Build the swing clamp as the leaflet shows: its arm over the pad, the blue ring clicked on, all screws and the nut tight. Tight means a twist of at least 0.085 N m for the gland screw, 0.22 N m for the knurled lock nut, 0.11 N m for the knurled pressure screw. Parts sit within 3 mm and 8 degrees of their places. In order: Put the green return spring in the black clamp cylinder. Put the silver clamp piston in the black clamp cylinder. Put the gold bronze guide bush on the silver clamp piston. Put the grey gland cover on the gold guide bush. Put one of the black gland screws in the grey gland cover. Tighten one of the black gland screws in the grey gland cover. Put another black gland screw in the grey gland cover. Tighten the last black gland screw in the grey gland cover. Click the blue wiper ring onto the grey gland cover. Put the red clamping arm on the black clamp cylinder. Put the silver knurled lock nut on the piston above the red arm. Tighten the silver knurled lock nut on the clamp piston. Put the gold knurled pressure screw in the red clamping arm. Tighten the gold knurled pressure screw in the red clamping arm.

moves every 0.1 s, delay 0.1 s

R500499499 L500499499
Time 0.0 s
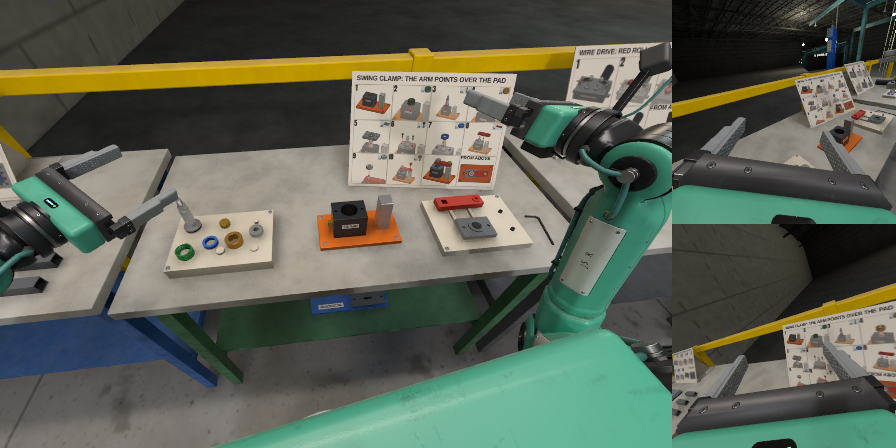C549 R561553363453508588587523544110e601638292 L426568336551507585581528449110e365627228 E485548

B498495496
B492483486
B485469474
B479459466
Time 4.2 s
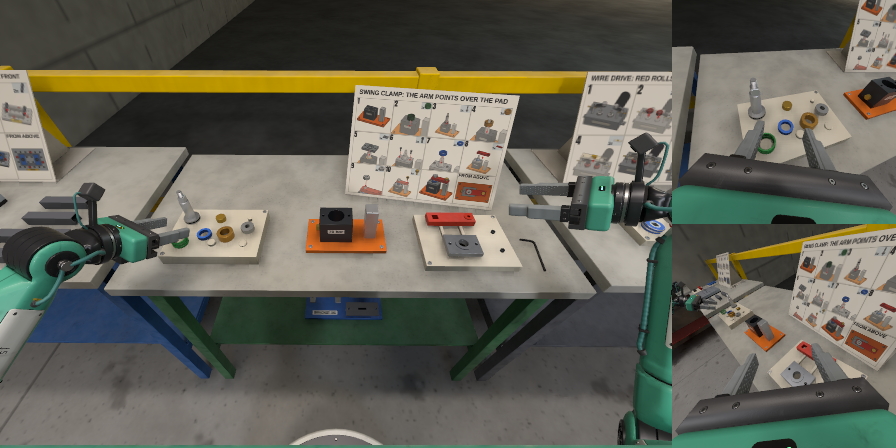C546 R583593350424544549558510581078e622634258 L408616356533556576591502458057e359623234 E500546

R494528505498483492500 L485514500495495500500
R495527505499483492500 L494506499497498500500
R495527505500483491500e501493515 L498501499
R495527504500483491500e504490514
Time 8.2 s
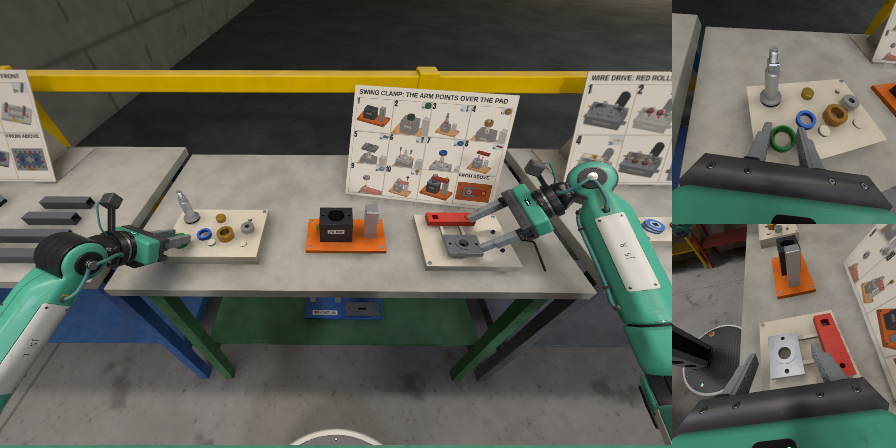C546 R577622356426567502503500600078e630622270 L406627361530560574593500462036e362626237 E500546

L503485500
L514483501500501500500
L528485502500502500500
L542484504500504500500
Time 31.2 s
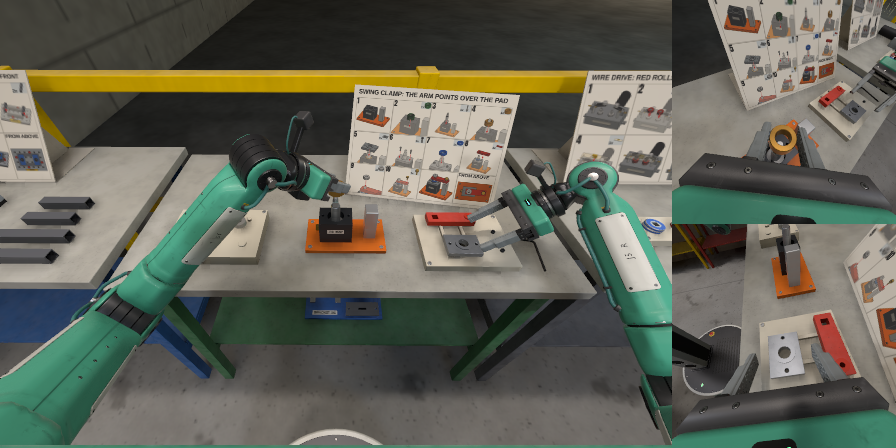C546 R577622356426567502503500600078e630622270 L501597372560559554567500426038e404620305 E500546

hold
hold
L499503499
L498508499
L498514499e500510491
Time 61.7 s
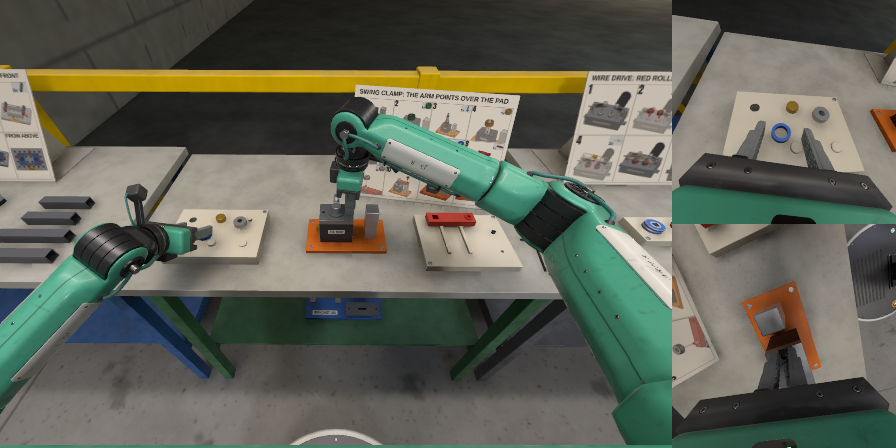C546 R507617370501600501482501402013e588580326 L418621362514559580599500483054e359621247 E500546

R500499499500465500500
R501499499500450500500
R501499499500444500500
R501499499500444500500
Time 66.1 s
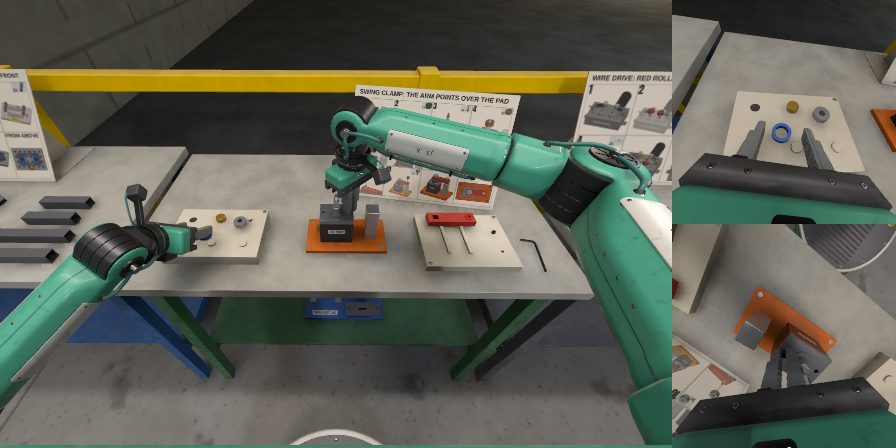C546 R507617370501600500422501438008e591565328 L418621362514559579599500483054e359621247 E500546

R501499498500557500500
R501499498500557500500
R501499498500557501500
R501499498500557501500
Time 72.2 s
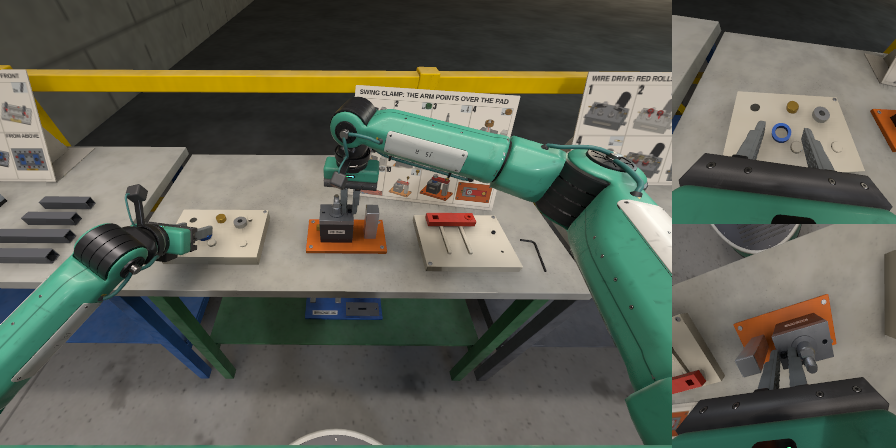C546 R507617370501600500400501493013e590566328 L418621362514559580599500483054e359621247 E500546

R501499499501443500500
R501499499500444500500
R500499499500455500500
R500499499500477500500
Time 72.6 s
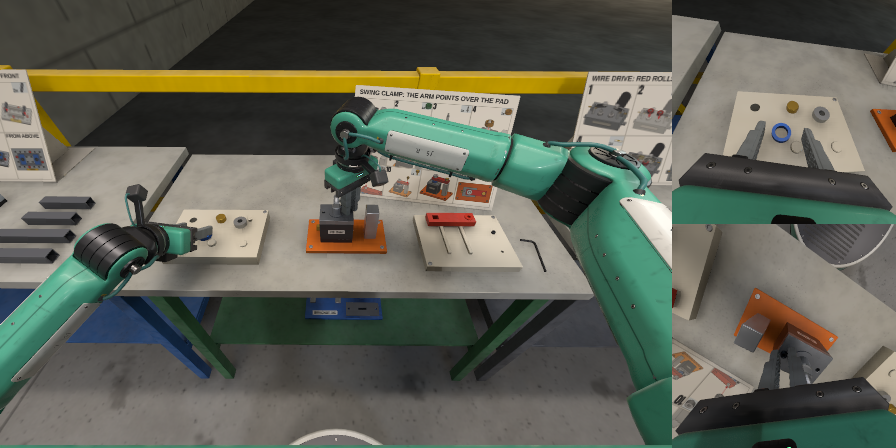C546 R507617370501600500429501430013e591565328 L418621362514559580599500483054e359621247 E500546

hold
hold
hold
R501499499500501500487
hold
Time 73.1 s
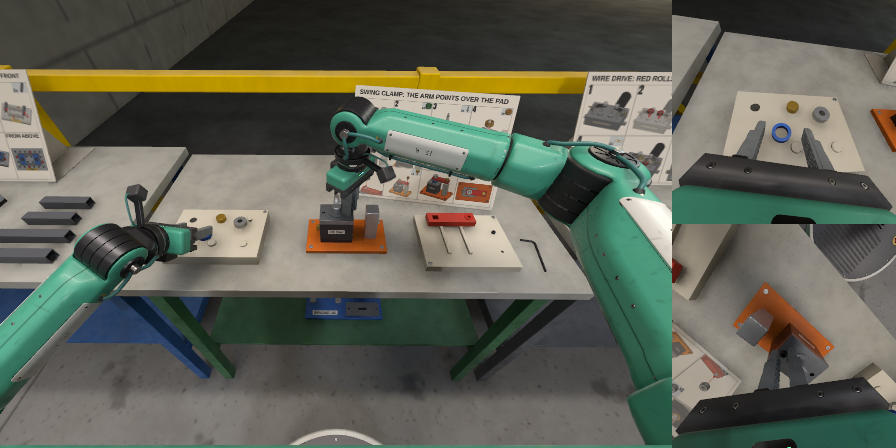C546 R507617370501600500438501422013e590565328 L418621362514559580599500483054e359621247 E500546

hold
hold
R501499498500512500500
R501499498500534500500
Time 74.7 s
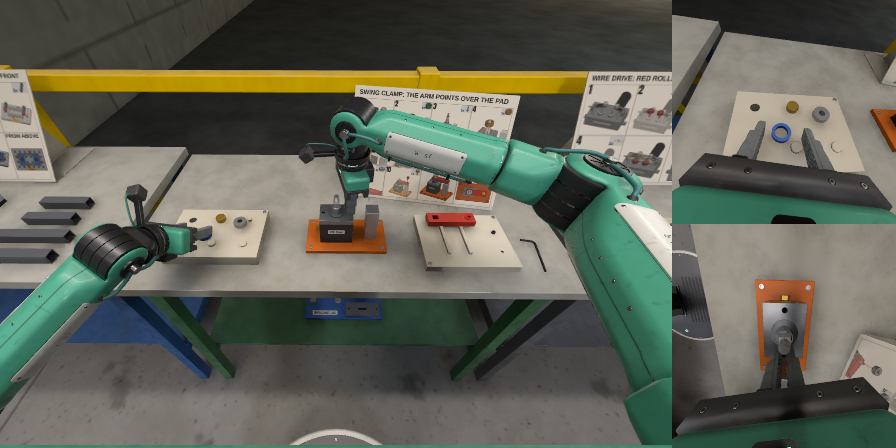C546 R507617370501600500502499600009e590569328 L418621362513559579599500483054e359621247 E500546

R500499498500557501500
R500499499500558501500
R500499499500557500500
R500499499500557500500
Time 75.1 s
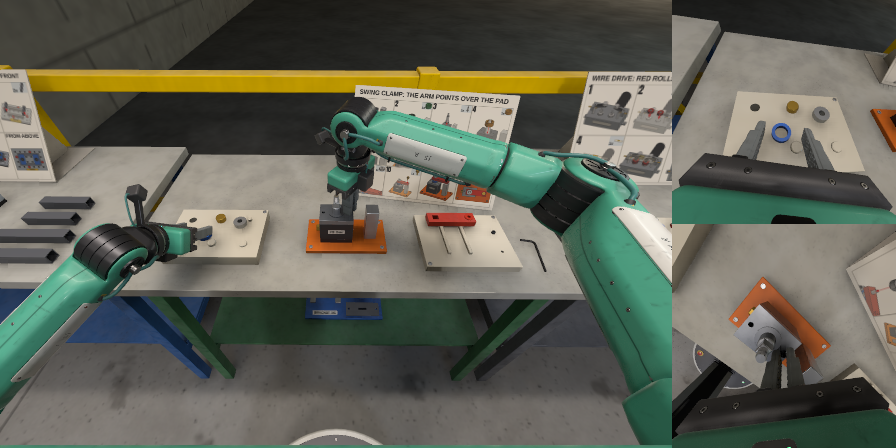C546 R507617370501600501567499574009e590570327 L418621362514559580599500483054e359621247 E500546

R500499499500557501500e497509500
R500499499500557501500
R500499499500558500500
R501499499500557500500
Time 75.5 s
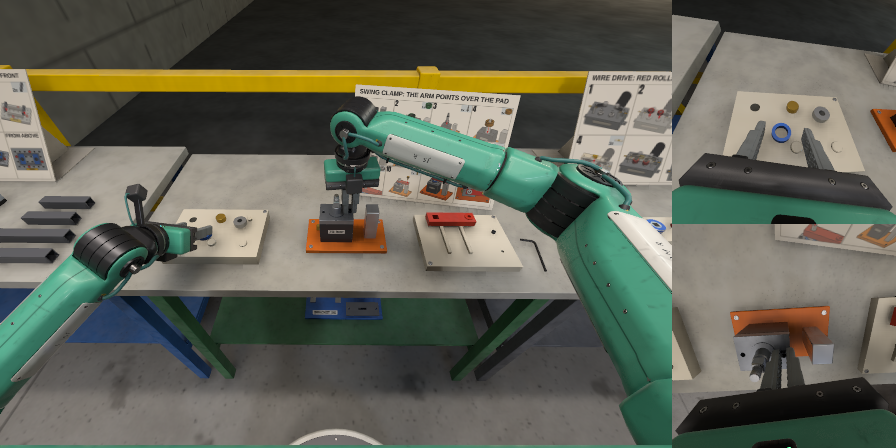C546 R507617370501600500600499490009e589573327 L418621362514559580599500483054e359621247 E500546

R501499499500557501500
R501499499500557501500
R501499499500556500500
R501499499500557500500
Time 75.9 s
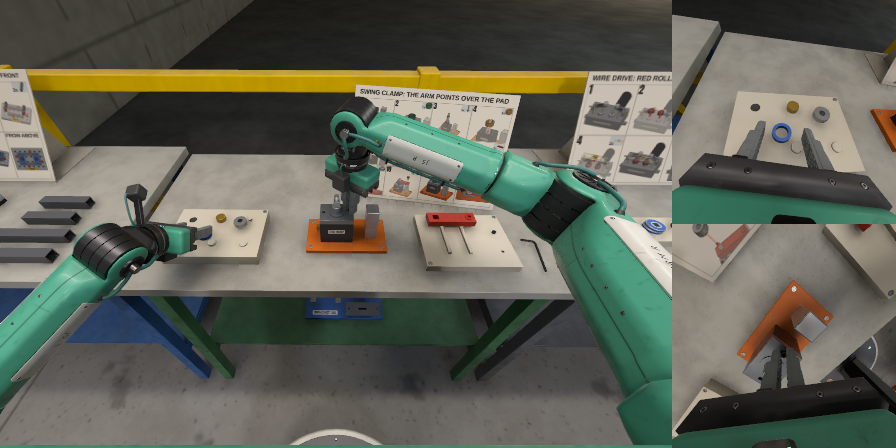C546 R507617370501600500560500420009e589576327 L418621362514559579599500483054e359621247 E500546

R501499499500557500500
R501499499500556500500e495512499
R501499499500545501500
R501499499500523501500
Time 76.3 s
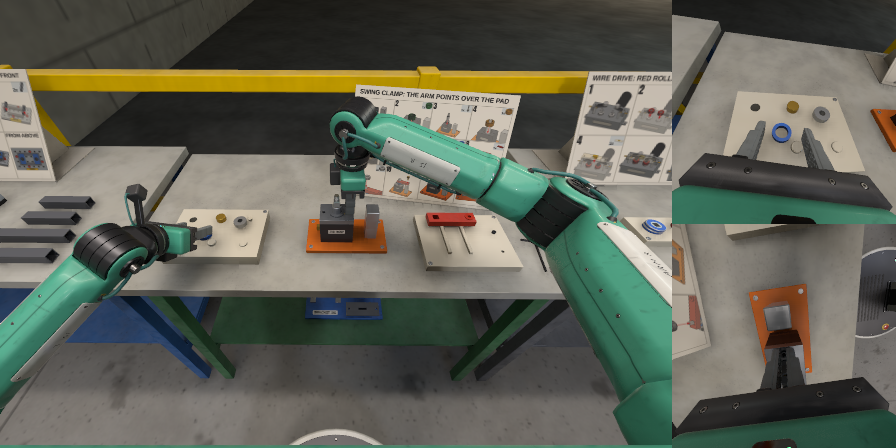C546 R507617370501600500494500400009e588578327 L418621362514559579599500483054e359621247 E500546

hold
hold
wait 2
R501499499500500500515
R501499499500500500505
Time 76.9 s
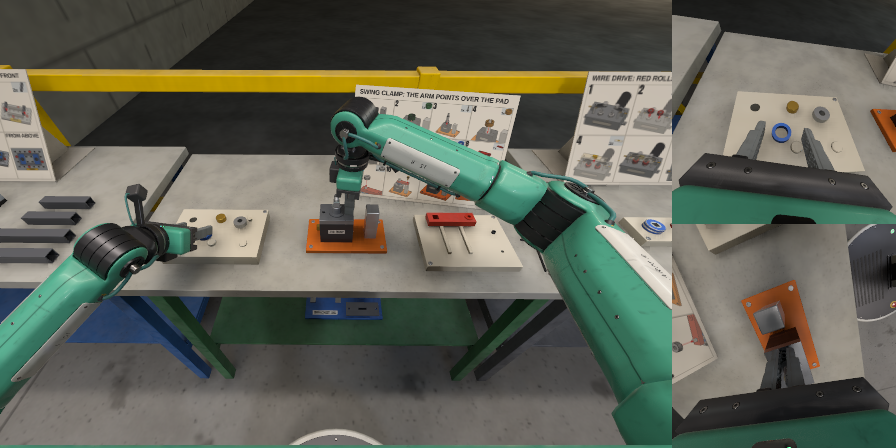C546 R507617370500600500483500401009e588580326 L418621362514559580599500483054e359621247 E500546

hold
hold
hold
hold
R501499499500488500500
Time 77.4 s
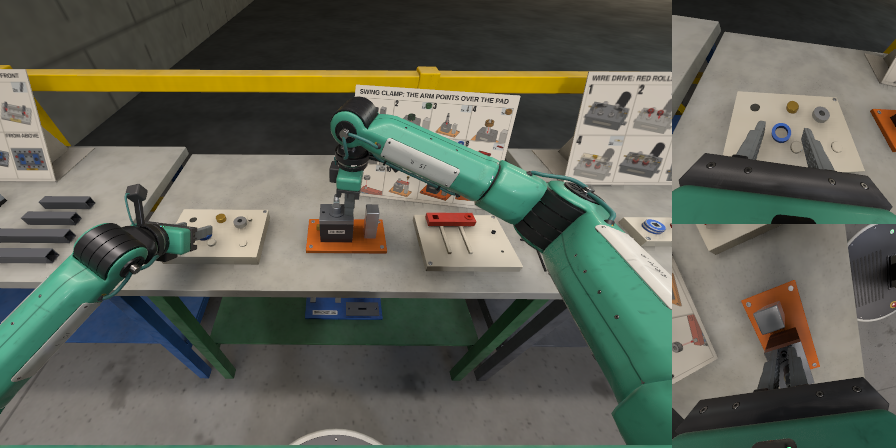C546 R507617370500600500483500401014e588580327 L418621362514559580599500483054e359621247 E500546

R501499499500466500500
R501499499501449500500
R501499498501443500500
R501499498500443500500
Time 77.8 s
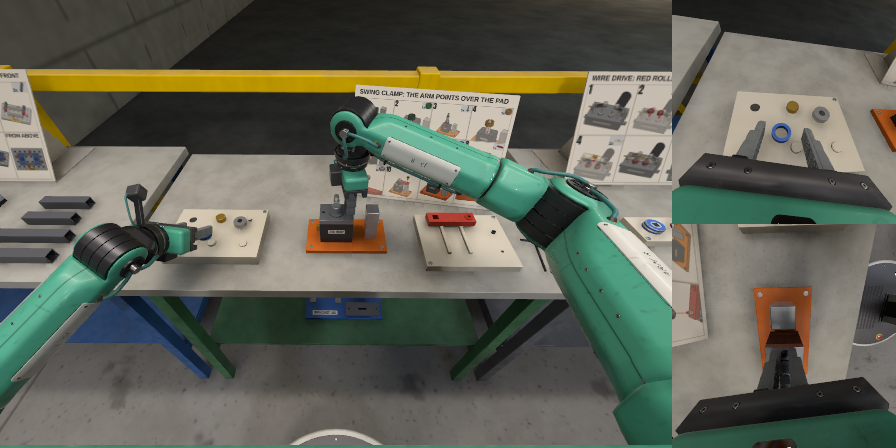C546 R507617370501600501535500406014e589577327 L418621362514559580599500483054e359621247 E500546

R501499499500444500500
R501499500501444500500
R501499499501444500500
R501499498500443500500
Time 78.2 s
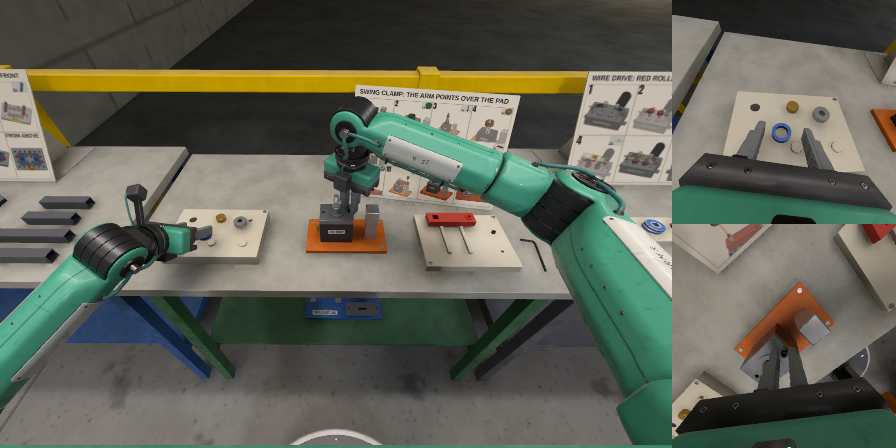C546 R507617370501600500588500452013e589575327 L418621362514559580599500483054e359621247 E500546

R501498499500443500500
R501499500500443500500
R501499499500443500500
R501499499500444500500
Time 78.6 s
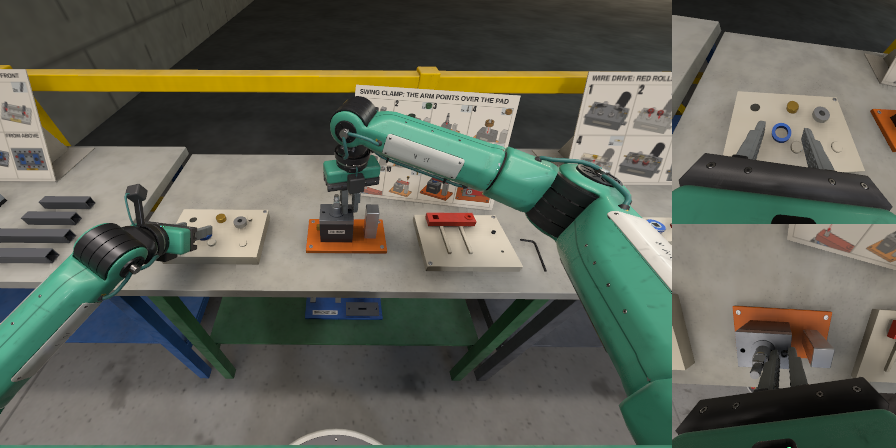C546 R507617370501600500591499542013e590572327 L418621362514559580599500483054e359621247 E500546

R501499499501444500500
R501499499501443500500
R501499499500443500500
R501499499500444500500
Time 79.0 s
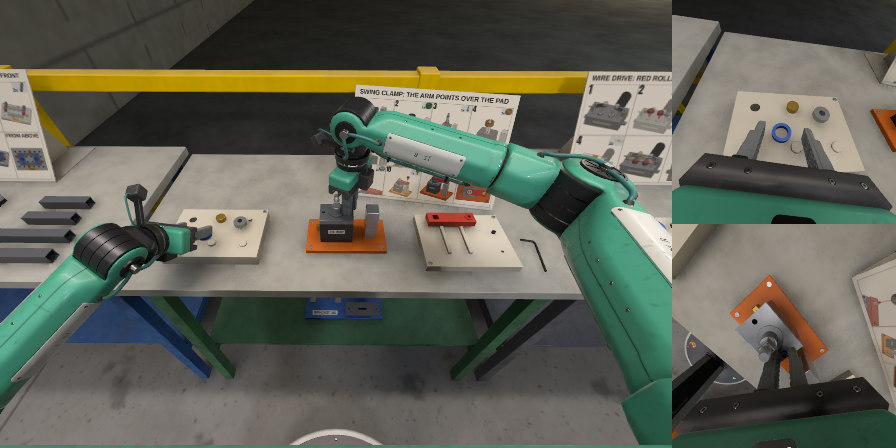C546 R507617370501600501541499591014e590570328 L418621362514559580599500483054e359621247 E500546

R500499499500444500500
R501499499500443500500
R501499499500443500500
R501499499500443500500
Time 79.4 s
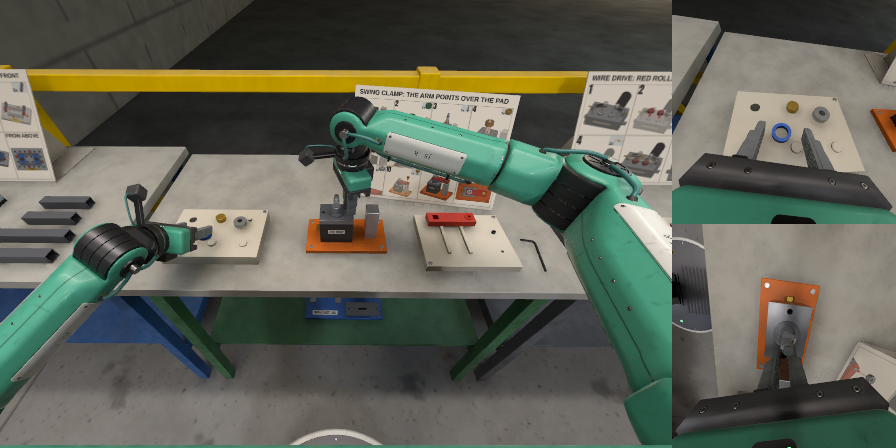C546 R507617370501600501461500592014e590568328 L418621362514559580599500483054e359621247 E500546

R501499499500443500500
R501499499500443500500
R500499498500443500500
R500499498500443500500
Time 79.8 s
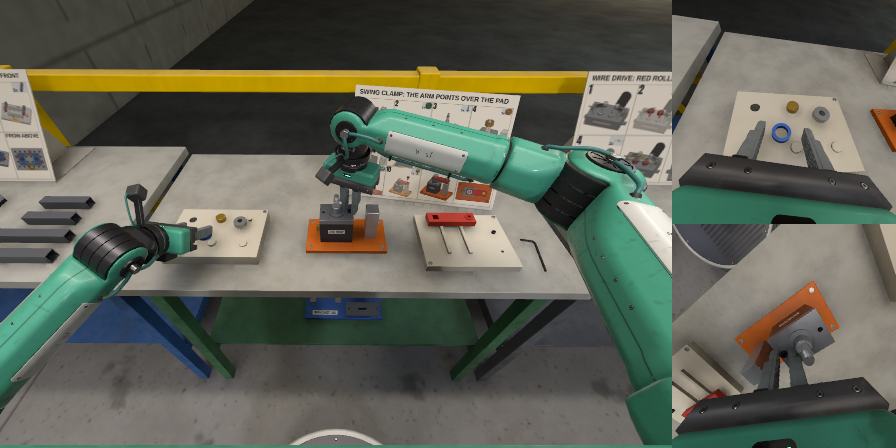C546 R507617370501600500403501523014e590566328 L418621362514559580599500483054e359621247 E500546

R501499499500444500500
R501499500500444500500
R501499499501444500500
R500499498501456500500
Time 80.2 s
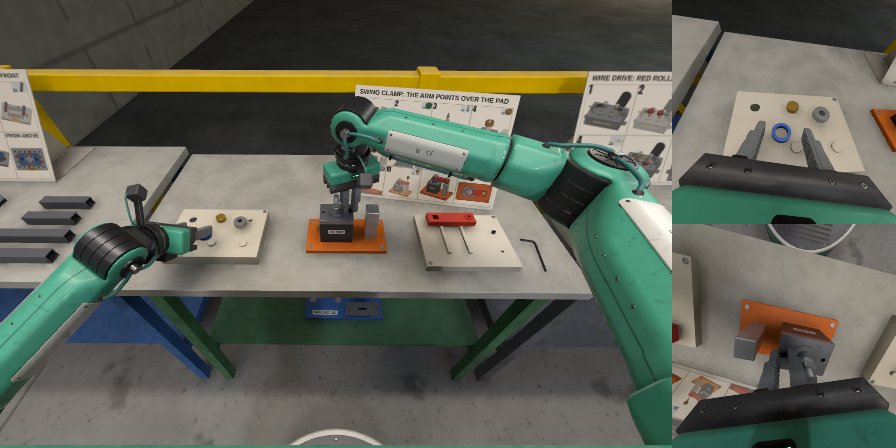C546 R507617370501600500417500445013e590565328 L418621362514559580599500483054e359621247 E500546

R501499498500477500500
R501499499
hold
hold
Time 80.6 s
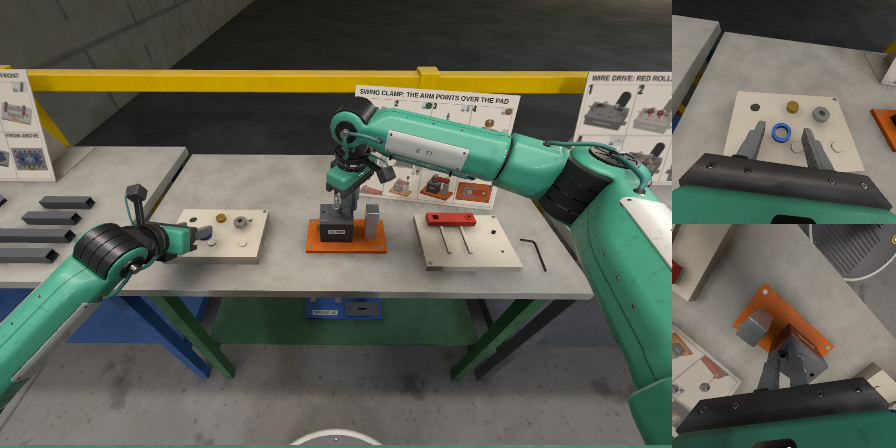C546 R507617370501600500437500422014e591565328 L418621362514559579599500483054e359621247 E500546

R501499499500500500487
hold
hold
hold
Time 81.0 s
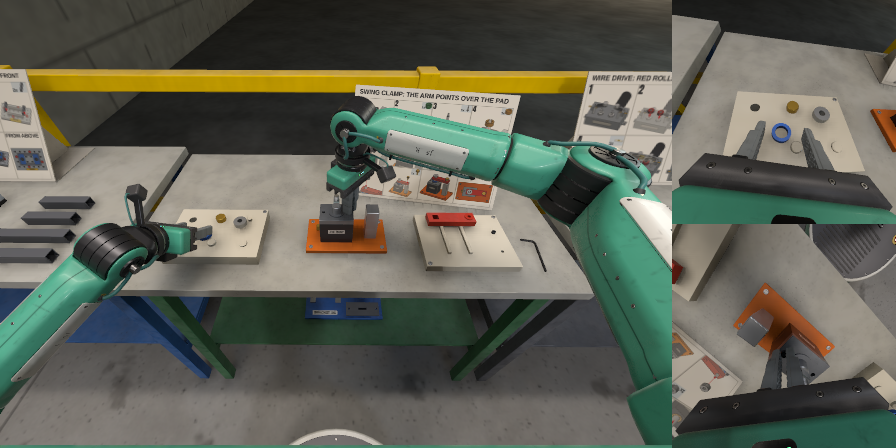C546 R507617370501600500437501422008e590565328 L418621362514559579599500483054e359621247 E500546

R500499498500512500500
R500499498500534500500
R500499498500551500500
R500499498500557501500
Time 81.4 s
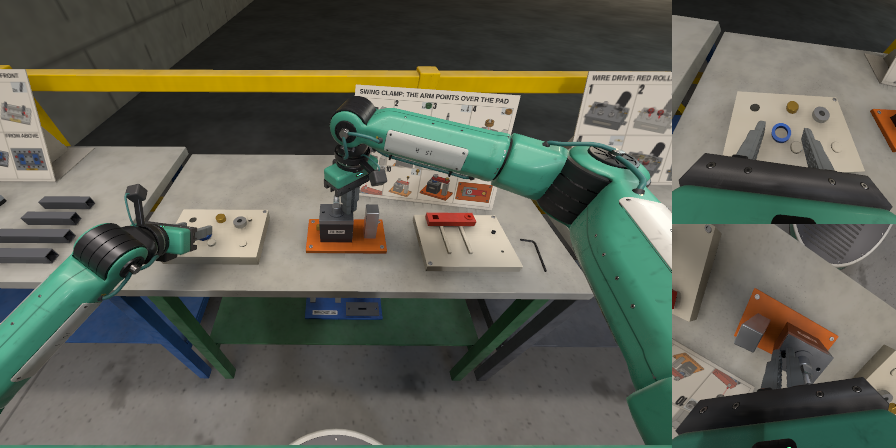C546 R507617370501600500411501454008e590565328 L418621362514559579599500483054e359621247 E500546

R500499498500557501500
R500499498500557500500
R500499498500558500500
R500499498500557501500
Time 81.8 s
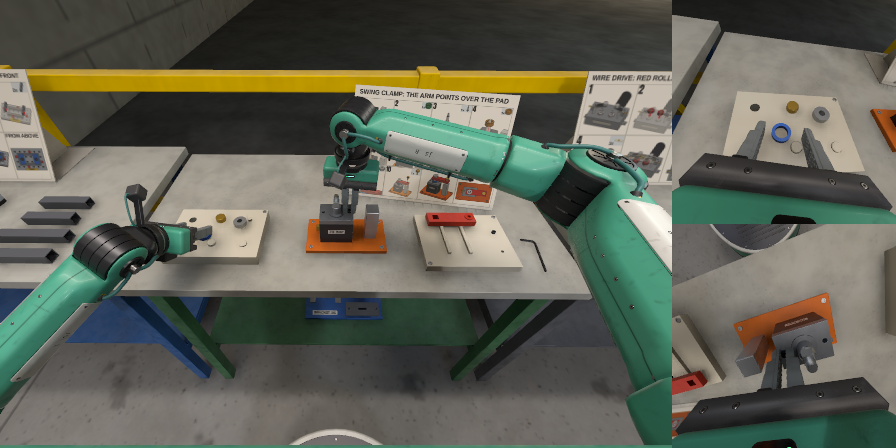C546 R507617370501600501406501535008e590566328 L418621362514559579599500483054e359621247 E500546

R500499498500557501500
R500499498500557501500
R500499498500557501500
R500499498500557501500
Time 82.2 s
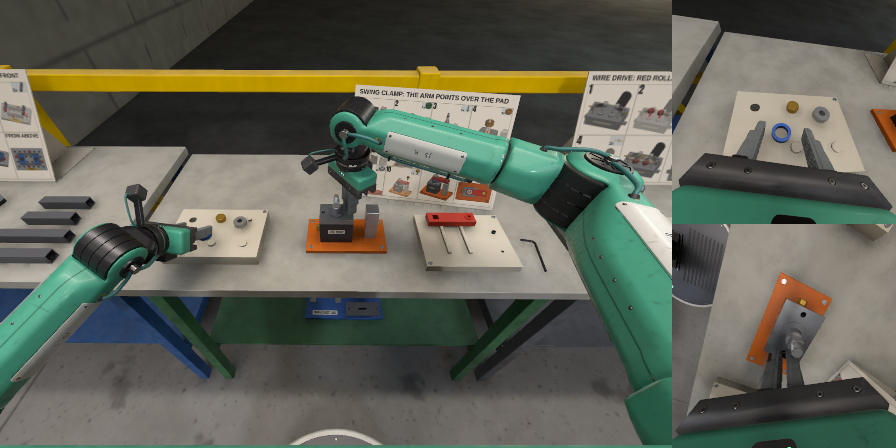C546 R507617370501600501452500588008e590567328 L418621362514559579599500483054e359621247 E500546

R500499498500558501500
R500499498500558501500
R500499498500557501500
R500499499500557501500
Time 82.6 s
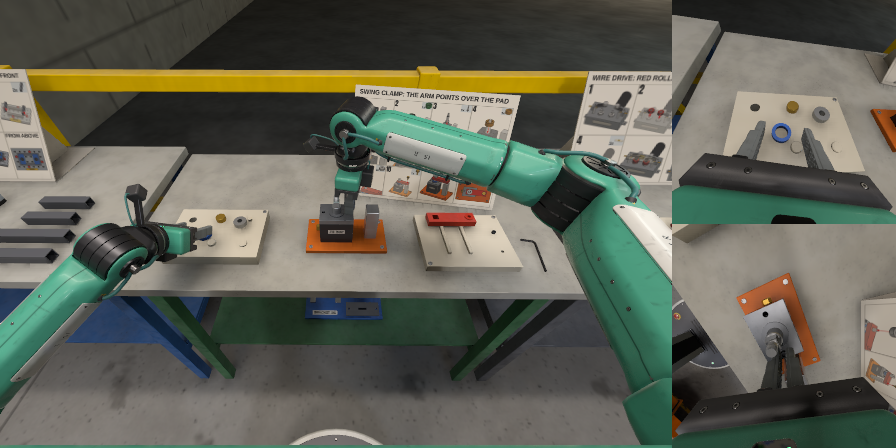C546 R507617370501600501532499595008e590569327 L418621362514559579599500483054e359621247 E500546

R500499499500557501500
R500499499500558501500
R500499499500557501500
R500499499500557501500
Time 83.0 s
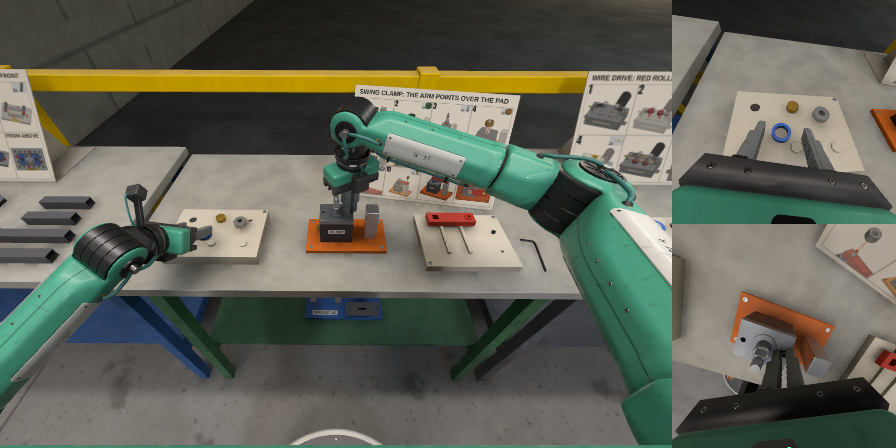C546 R507617370501600500595499531008e590571327 L418621362513559580599500483054e359621247 E500546

R501499499500558500500
R501499499500558500500
R501499499500558501500e498510499
R501499499500557501500
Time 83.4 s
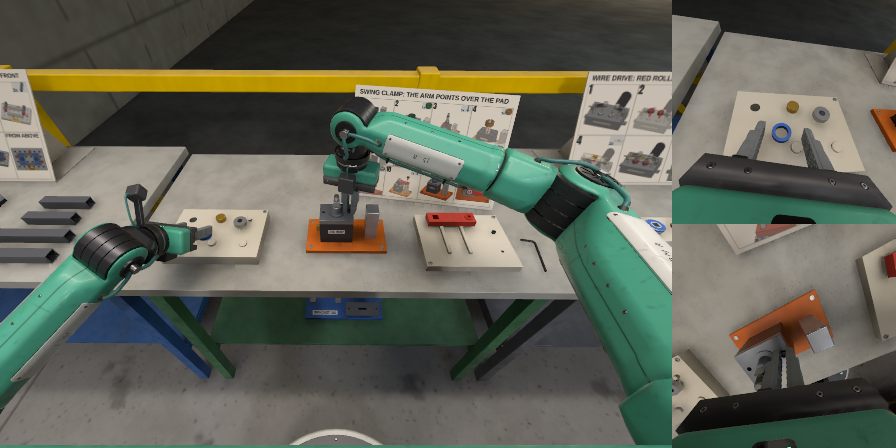C546 R507617370501600501587500450008e589574327 L418621362514559580599500483054e359621247 E500546

R501499499500556500500
R501499499500557500500
R501499499500557500500
R501499499500556501500
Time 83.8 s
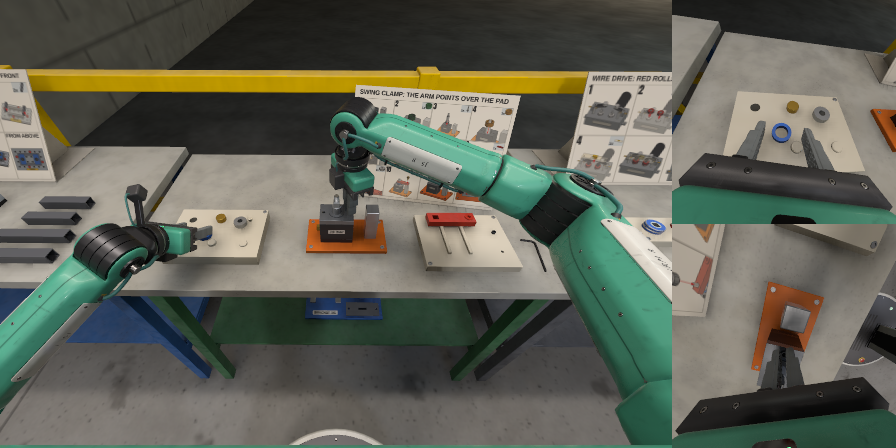C546 R507617370501600501533500406008e589577327 L418621362514559580599500483054e359621247 E500546

R501499499500545501500
R501499499500522500500
hold
hold
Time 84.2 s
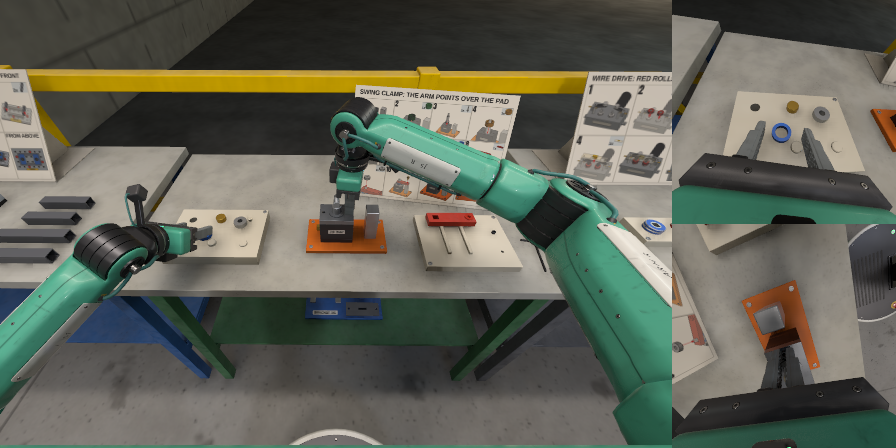C546 R507617370501600501483501402008e588579327 L418621362514559580599500483054e359621247 E500546

R501499499500500500500
hold
hold
R501499499500500500514
R501499499500500500505
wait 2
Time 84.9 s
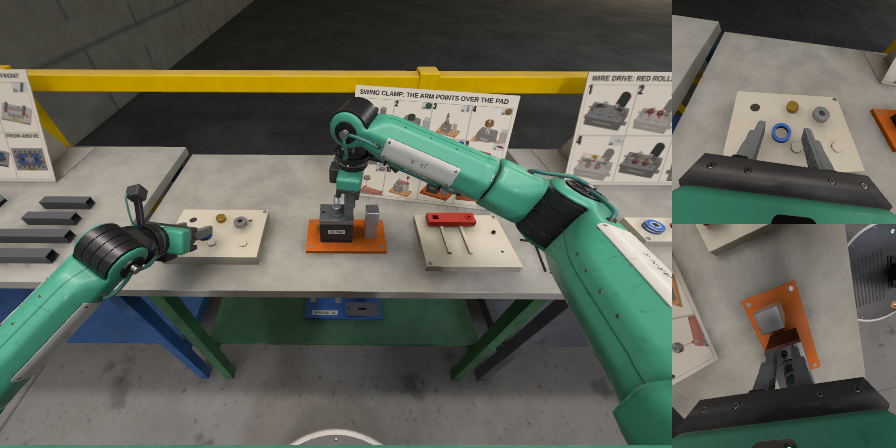C546 R507617370501600501482501402013e588579327 L418621362514559580599500483054e359621247 E500546

hold
hold
R501499499500488500500
R501499499500468500500
R501499499500453500500
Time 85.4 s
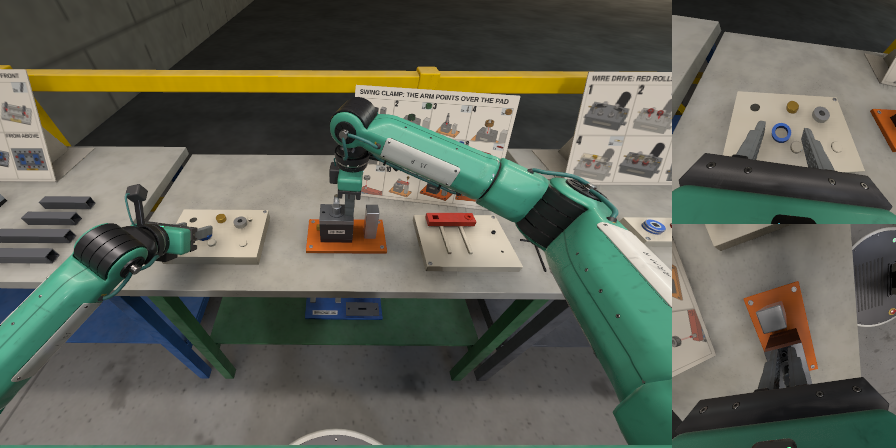C546 R507617370501600500503500400013e588578327 L418621362514559580599500483054e359621247 E500546

R501499498500448500500
R501499498500447500500
R501499499500446500500
R501499499500447500500
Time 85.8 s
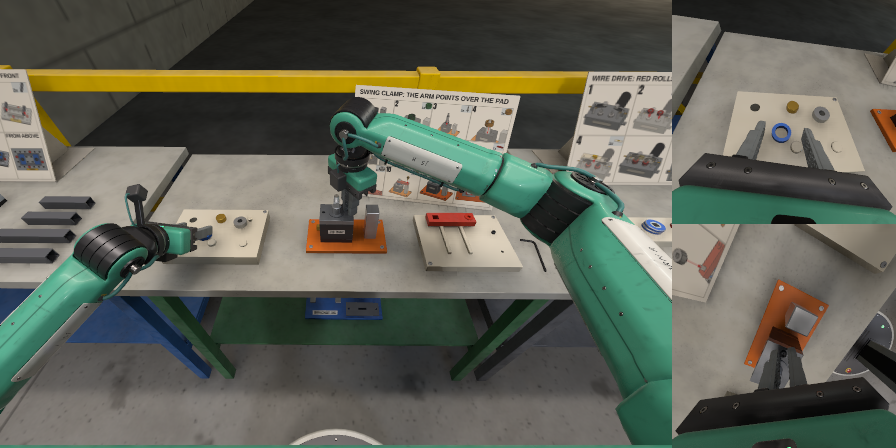C546 R507617370501600500571499430013e589575327 L418621362514559580599500483054e359621247 E500546

R501499499500447501500
R501499499501447501500
R501499499501447500500
R501499499500447500500
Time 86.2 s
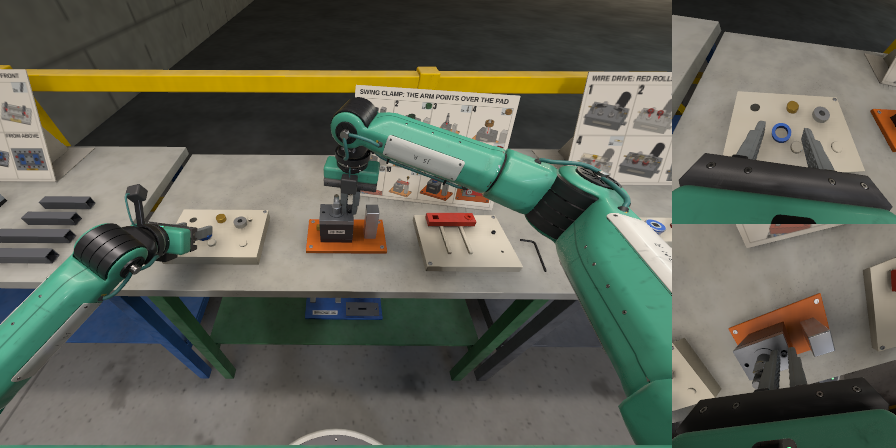C546 R507617369501600501600499500013e590573327 L418621362514559580599500483054e359621247 E500546

R500499499500446500500
R501499499500447500500
R501499499500447500500
R501499499500447500500
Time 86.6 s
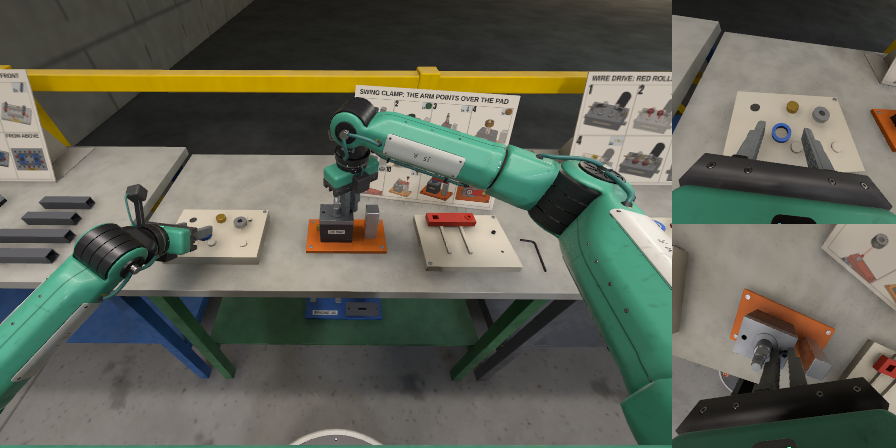C546 R507617369501600500578499563013e590571327 L418621362514559579599500483054e359621247 E500546

R501499499501447500500
R501499499501447500500
R501499499500447500500
R500499499500447500500
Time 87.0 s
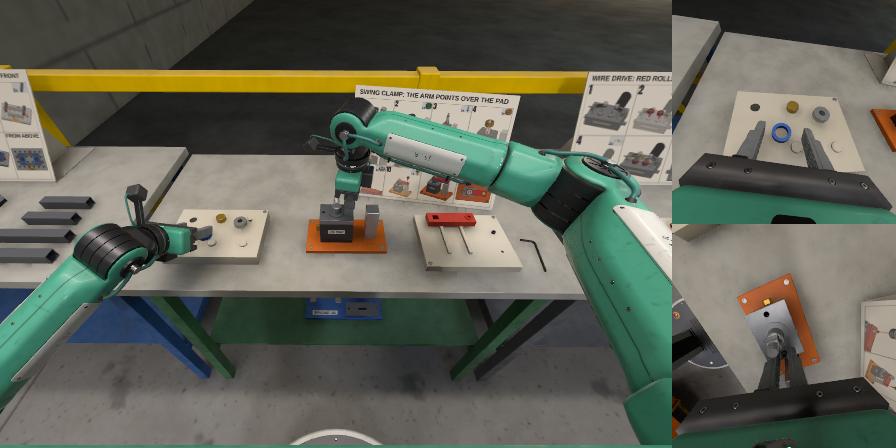C546 R507617370501600501502499600013e590569328 L418621362514559580599500483054e359621247 E500546

R500499499500447500500
R501499499500447500500
R501498499500447500500
R501499499500447500500
